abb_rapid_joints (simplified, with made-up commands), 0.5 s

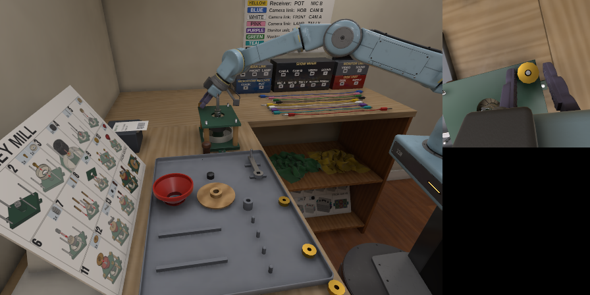R joints 19 67 12 45 0 39 -44, 856 -163 118, 61 10 -79, 17 -99 0, 36. Torso joints 581. Camera 710 713 451, 8 -86 -50, -100 -9 0
MoveAbsJ [19.0,67.4,11.8,45.2,-0.4,39.2,-43.9], v10, fine, tool0;
g_MoveTo 35.6;
Set_torso [581.1];

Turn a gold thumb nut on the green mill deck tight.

MoveAbsJ [22.9,72.9,20.6,33.8,-4.6,55.4,-67.3], v100, fine, tool0;
g_MoveTo 20.6;
